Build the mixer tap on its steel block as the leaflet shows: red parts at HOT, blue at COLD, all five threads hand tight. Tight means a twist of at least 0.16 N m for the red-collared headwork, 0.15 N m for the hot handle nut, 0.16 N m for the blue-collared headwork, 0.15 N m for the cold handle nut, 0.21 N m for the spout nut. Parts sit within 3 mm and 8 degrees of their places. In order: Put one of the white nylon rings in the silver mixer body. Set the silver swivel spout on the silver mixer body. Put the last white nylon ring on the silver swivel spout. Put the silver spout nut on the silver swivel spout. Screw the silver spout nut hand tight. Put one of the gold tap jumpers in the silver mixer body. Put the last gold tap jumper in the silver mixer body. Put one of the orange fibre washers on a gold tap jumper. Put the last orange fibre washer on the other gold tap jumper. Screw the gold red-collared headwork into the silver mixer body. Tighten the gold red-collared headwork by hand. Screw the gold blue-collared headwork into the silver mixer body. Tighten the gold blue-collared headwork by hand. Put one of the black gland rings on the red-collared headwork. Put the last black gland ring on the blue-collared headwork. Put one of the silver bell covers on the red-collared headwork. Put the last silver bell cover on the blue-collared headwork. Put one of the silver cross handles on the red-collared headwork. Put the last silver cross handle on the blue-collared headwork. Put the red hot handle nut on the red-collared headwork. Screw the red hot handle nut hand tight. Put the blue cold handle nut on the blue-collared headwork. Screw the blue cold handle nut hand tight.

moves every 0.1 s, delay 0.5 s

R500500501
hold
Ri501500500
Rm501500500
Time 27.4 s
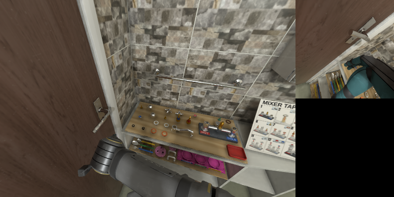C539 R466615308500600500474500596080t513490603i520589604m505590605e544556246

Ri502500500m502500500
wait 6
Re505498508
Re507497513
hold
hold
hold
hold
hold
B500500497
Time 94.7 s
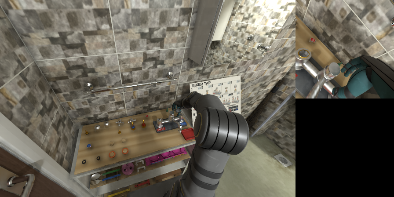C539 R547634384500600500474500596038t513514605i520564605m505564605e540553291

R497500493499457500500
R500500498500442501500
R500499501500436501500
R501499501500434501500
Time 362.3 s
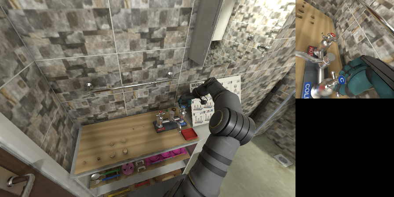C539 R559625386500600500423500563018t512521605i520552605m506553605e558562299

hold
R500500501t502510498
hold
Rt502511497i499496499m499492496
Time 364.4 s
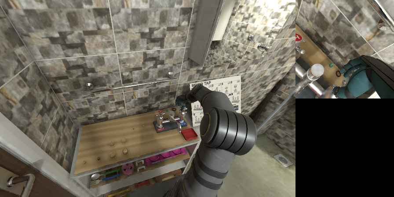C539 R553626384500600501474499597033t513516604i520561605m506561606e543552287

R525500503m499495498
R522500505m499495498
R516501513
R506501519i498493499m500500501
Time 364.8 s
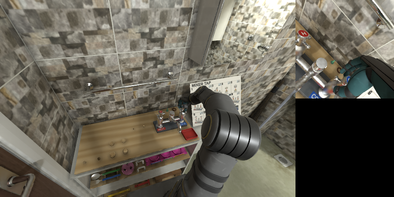C539 R558625383500600500474500596033t513518604i520561605m506565606e545553288

R494500522i499498500m500501501e508508514
R486500516
R483499504
R482500495
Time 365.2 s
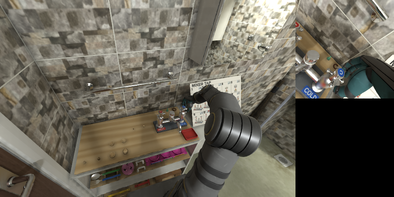C539 R566625385500600500474500597031t513518604i520563606m505560604e549555291

R482500492
R480500495
R477500498t505501501
R478500496t507504500
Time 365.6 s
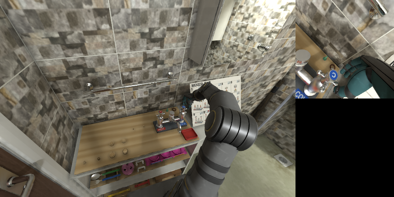C539 R562626390500600500474500597030t513517604i519561606m505561605e550556294

R483499488t507507500
R493500480t503505500
R504499477t499501500
R512500484
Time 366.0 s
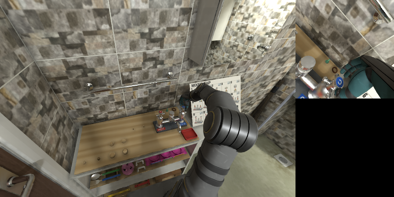C539 R557626388500600500474500597036t509512605i520561606m505561605e547555292

R517500497
R519501506
R522500510
R525500507
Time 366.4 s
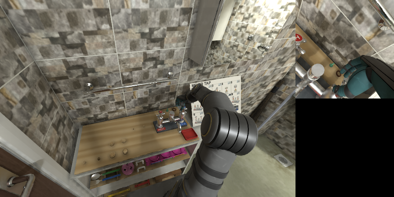C539 R553626384500600500474500597030t515518605i520561606m505561605e544552287

R525500502m499495499
R522500504
R516501512
R506500520i500493499m501500500
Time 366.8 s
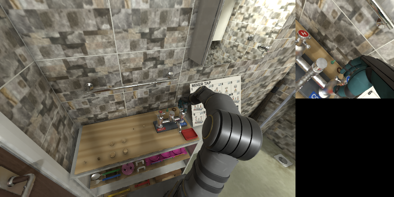C539 R557626383500600500474500596032t513518605i520561606m506564606e546553288

R493500523i500498499m500501500
R486500516
R483500504i500501500
R483500495
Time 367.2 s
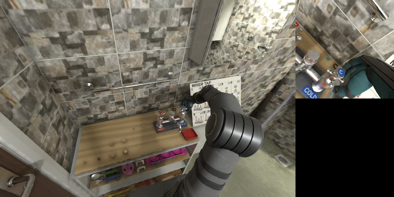C539 R566626385500600500474500597031t513518605i520562606m505560605e549555291

R481500492
R479499495
R477500498
R480500501t506505500
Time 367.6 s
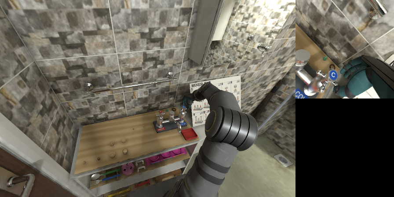C539 R563626390500600499474500597030t513518605i520560605m505561605e550557294

Rt506507499
Rt504507499
Rt500502500
Rt498499500
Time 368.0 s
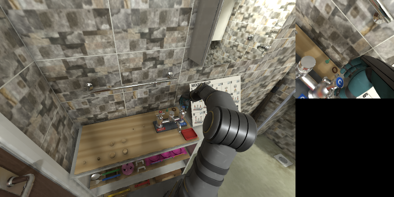C539 R557626388500600500474500597036t508512605i520561605m505561605e546555292

hold
R499499499
R498499491
R497500482
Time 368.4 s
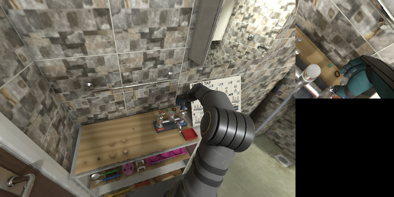C539 R554626388500600500474500597029t515519604i520561605m505561605e546554292

R502500477
R508500479
R514500490
R517500502
R520500509
